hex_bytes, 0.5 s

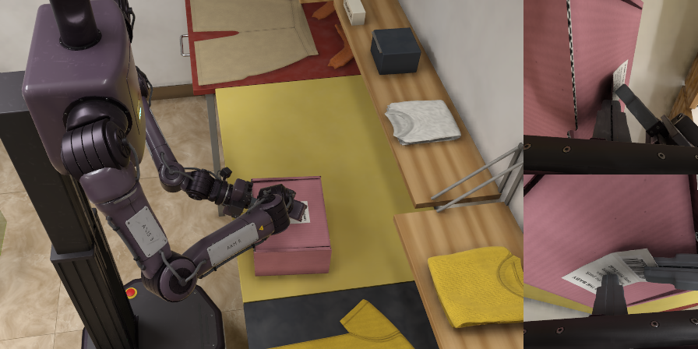R 69 1262 979, 23 84 49, -90 -1 44, 0. L 12 1264 981, 92 36 -14, 37 -93 2, 0. Base. Camera 1397, -1 75 66, 100 1 0

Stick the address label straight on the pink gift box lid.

800800800800800800FFA8007E18078228047FEFFF800800800
